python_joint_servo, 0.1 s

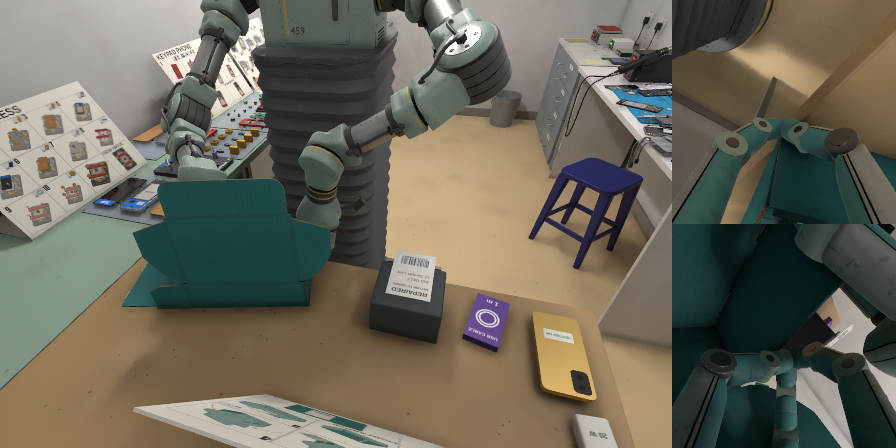R joints 48 9 -57 65 106 -73 -56, 520 110 81, -8 76 -64, -28 60 75, 0, tips 0 0 138, 4 8 143, -6 6 143. L joints 79 25 -120 101 89 -57 -18, 421 82 19, -2 -17 -99, 43 89 -16, 3, tips 0 4 146, 4 -5 148, -17 -8 144. Torso joints 484. Base. Camera 984 330 555, -75 -26 -61, -29 95 -4
right.servo_j([0.833, 0.153, -1.003, 1.137, 1.854, -1.277, -0.970])
right.gripper.move(0.000)
right.move_thumb(0.000, 0.000, 0.138)
right.move_index(0.004, 0.008, 0.143)
right.move_middle(-0.006, 0.006, 0.143)
left.servo_j([1.372, 0.443, -2.098, 1.767, 1.546, -1.002, -0.306])
left.gripper.move(0.003)
left.move_thumb(0.000, 0.004, 0.146)
left.move_index(0.004, -0.005, 0.148)
left.move_middle(-0.017, -0.008, 0.144)
torso.move(0.484)
base.move(0.000, 0.000, 0.000)

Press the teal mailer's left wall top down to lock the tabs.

right.servo_j([0.825, 0.147, -1.001, 1.112, 1.854, -1.278, -0.992])
right.gripper.move(0.027)
right.move_thumb(0.000, 0.014, 0.126)
right.move_index(-0.024, -0.012, 0.116)
right.move_middle(0.020, -0.013, 0.116)
left.servo_j([1.371, 0.444, -2.097, 1.767, 1.544, -1.000, -0.307])
left.gripper.move(0.017)
left.move_thumb(0.000, -0.016, 0.132)
left.move_index(-0.027, 0.015, 0.122)
left.move_middle(-0.001, 0.002, 0.134)
